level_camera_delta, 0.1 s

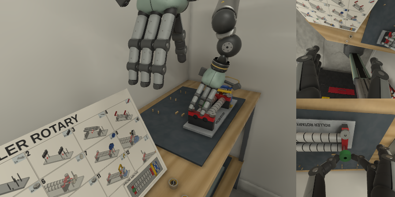R 202 331 643, -27 95 13, -52 -3 -85, 26, tips 0 -24 145, 23 83 143, 0 20 146, -23 84 142. L 29 84 324, 0 100 1, 53 -1 85, 126, tips 0 76 145, 23 -74 147, 0 -74 147, -23 -74 147. Base. Camera 473, -3 43 90, 100 6 0

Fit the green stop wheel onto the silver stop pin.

R500504501500500500485t500504499i500500500m500493498r500501499 L501500500500500500500t500500500i500500501m500500500r500500500 B500500500
